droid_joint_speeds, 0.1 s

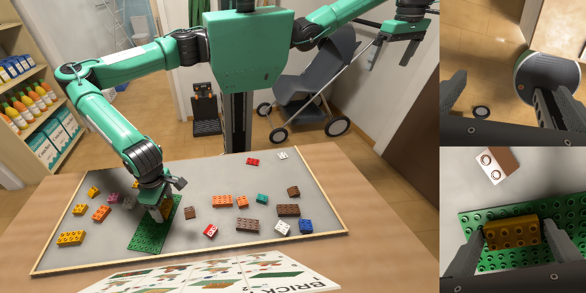R joints 88 63 -104 100 -94 74 -32, 570 -394 35, 0 1 -100, 94 -34 0, 74. L joints -7 115 25 126 -60 88 -137, 398 369 320, 0 0 -100, 0 -100 0, 110. Torso joints 616. Base. Camera 954 -252 567, -76 9 -65, 17 98 -7

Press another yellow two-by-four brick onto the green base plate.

[0.12, 0.08, 0.07, 0.11, 0.06, 0.17, 0.01, 0.32, 0.01, -0.01, 0.00, 0.01, 0.00, 0.00, 0.00, 0.00, 0.001, 0.000, 0.000, 0.00]
